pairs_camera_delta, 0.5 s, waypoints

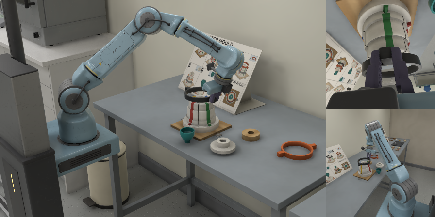R 205 -41 1817, -20 73 65, -78 28 -56, 15. Base. Camera 1714, -4 -91 -41

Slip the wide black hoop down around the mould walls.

position x=+4 y=+27 z=+13 rotation rx=-0.1 ry=-0.2 rz=-0.7 grip=-15 | base forward=+0 left=+0 turn_left=+0.0
